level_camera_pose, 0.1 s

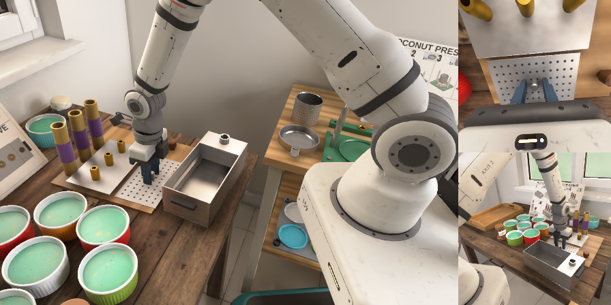R -151 575 610, -1 100 0, 28 0 96, 32. Base. Camera 561, 6 62 78, 100 -9 0
R462644402499600500528500596032 B500500500

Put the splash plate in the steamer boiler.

R462644402499600500528500596000
